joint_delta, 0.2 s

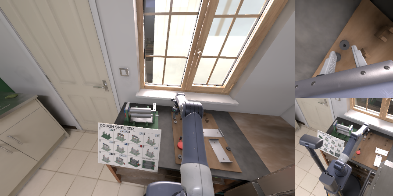R joints 4 75 34 0 70 -54, 711 -45 70, 0 0 -100, 76 -64 0, 40. Torso joints 559. Base. Camera 28 162 798, 78 8 -61, 10 -99 0

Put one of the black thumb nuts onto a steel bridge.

R499512489500500496500 B500500500
